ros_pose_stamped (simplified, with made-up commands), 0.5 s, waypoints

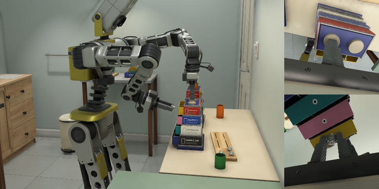R 374 -5 173, 91 26 -32, -18 95 26, 22. L 466 40 218, 1 0 -100, 18 -98 0, 0. Base. Camera 813 -1464 577, -36 91 -22, 93 37 -2
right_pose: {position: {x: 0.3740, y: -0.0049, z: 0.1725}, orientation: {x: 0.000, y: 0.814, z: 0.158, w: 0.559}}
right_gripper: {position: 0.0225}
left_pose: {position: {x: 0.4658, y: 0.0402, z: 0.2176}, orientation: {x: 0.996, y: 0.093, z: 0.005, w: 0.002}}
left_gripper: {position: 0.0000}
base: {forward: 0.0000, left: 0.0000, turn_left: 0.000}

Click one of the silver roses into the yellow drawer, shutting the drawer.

right_pose: {position: {x: 0.3795, y: -0.0041, z: 0.1716}, orientation: {x: 0.000, y: 0.814, z: 0.158, w: 0.559}}
right_gripper: {position: 0.0004}
left_pose: {position: {x: 0.4660, y: 0.0401, z: 0.2073}, orientation: {x: 0.996, y: 0.093, z: 0.003, w: 0.000}}
left_gripper: {position: 0.0004}
base: {forward: 0.0003, left: 0.0001, turn_left: 0.000}
